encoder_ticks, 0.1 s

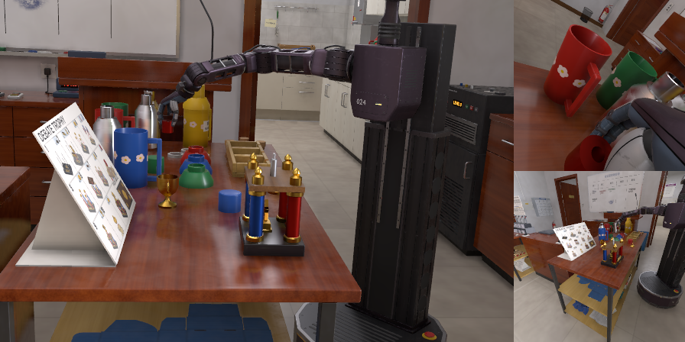R joints 100 91 -112 80 55 -62 82, 390 -640 887, 11 2 -99, 21 -98 1, 32, tips 13 16 105, 20 61 105, 5 61 105, -8 35 47, -18 35 43. Torso joints 611. Base. Camera 1723 1049 1245, -71 -67 -23, -69 72 5
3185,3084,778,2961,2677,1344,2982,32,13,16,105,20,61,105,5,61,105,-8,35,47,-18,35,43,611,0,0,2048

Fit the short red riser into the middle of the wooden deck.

3188,3078,802,3013,2702,1377,2884,18,14,29,102,19,55,104,5,56,103,-9,35,47,-18,35,42,611,0,0,2048
